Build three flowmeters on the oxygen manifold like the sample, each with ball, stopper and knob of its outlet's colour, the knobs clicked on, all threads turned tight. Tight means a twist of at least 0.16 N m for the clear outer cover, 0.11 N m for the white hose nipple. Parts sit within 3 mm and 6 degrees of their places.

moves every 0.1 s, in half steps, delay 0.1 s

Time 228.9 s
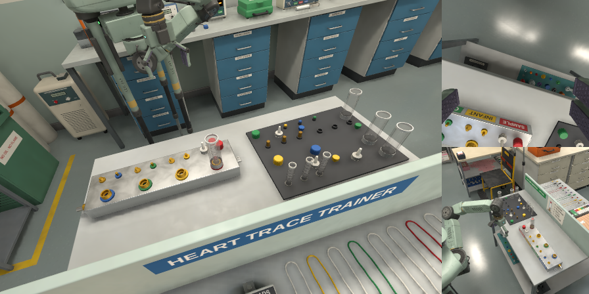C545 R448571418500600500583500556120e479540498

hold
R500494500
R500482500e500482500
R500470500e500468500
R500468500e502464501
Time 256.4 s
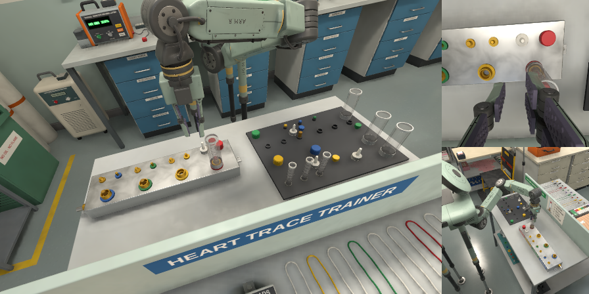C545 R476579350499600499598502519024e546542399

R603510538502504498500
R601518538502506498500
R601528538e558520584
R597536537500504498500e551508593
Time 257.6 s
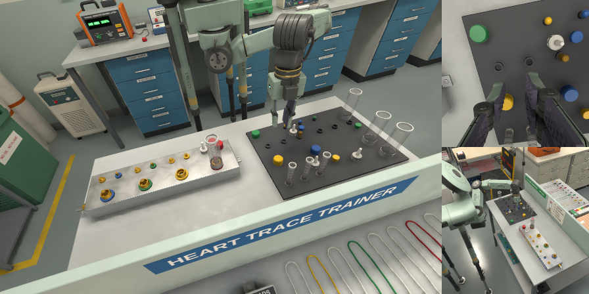C545 R538600373500600500600500509024e576557451

R582546531500504500500
R569546525
R546538517502502498500
R525528510
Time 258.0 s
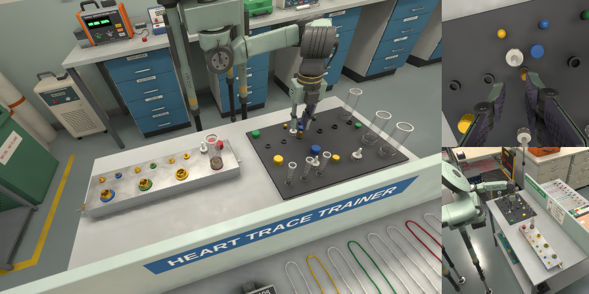C545 R554609380499600499600501506024e578566464

R508514503
R502504500
hold
hold
R498518500
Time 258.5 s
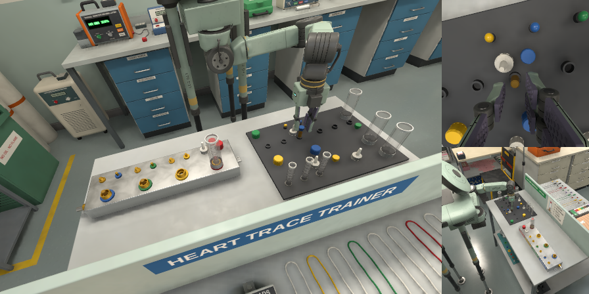C545 R556612380500600500600500506024e578568466

R498534502
R498532502
R500516500
R500506500
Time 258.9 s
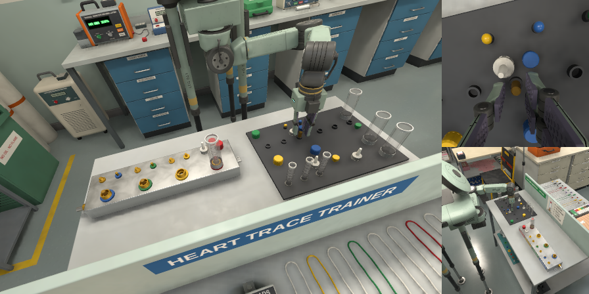C545 R556617381500600500600500506024e578570467

hold
hold
R500500500498500500476
hold
R500500500500500500500
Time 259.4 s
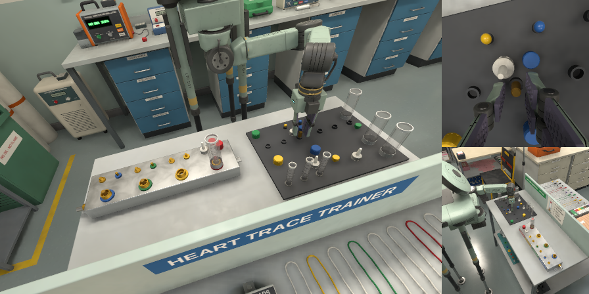C545 R556617381500600500600500506023e578571467

hold
hold
hold
hold
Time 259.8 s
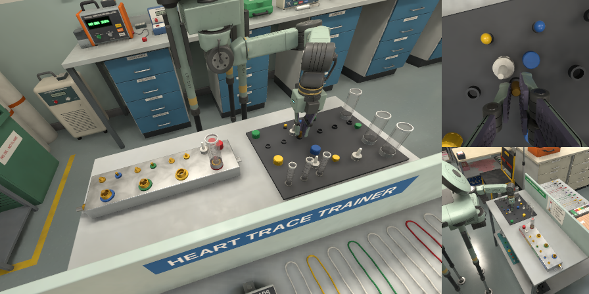C545 R556617381500600500600500506010e578571467

hold
hold
hold
R500486500
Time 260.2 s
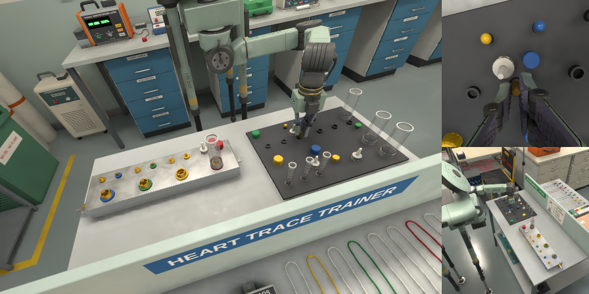C545 R556617381500600500600500506009e578571467

R498470498
R487452494
R471440490
R450438480
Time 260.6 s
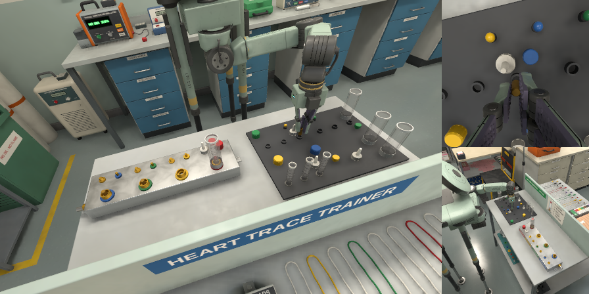C545 R555613380500600500600500506009e578568466

R432442471e491434456
R416448465e482416447
R412454464e481432440
R408456464e480452430
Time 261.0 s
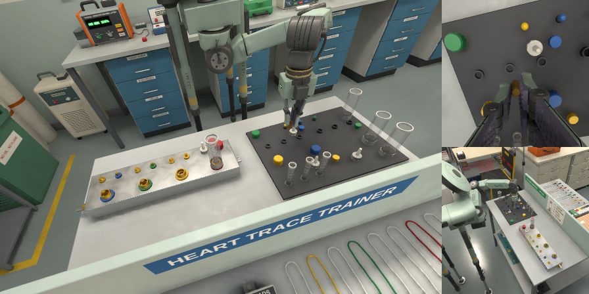C545 R542600375501600500600499506009e576555457

R409456462e479466424
R407454461e476474417
R408454464
R408454464
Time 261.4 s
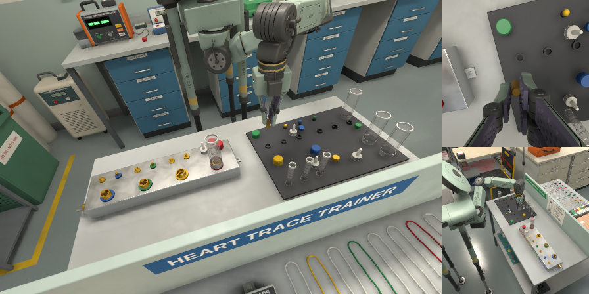C545 R522590367501600500600499506009e571546441

R409454462
R409456462
R408458464
R406462463e445476425
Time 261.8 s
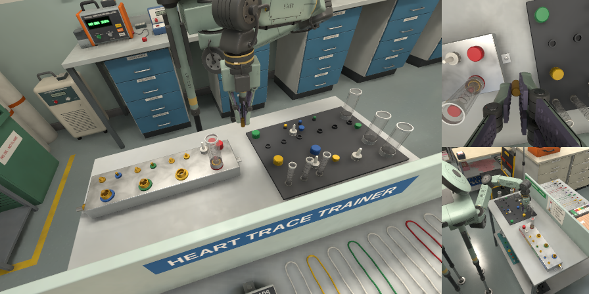C545 R503580359501600500600499506009e562538424

R405468461e441486422
R409484462e444510417
R409498462e443514421
R420526468
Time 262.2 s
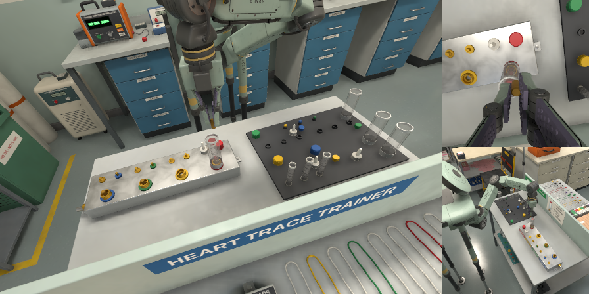C545 R486574352501600500600499506009e550536407

R426548470
R434572472
R441580475
R449582478
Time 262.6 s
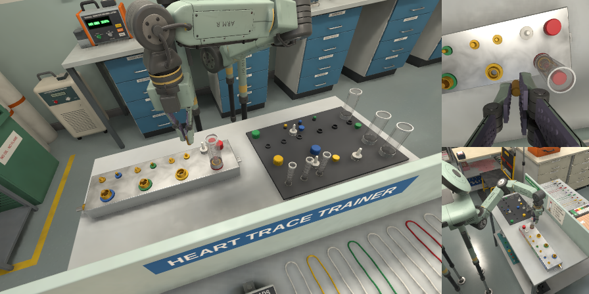C545 R467583345501600501600499506009e540539395

R456578481
R470560487
R485538494
R494516497
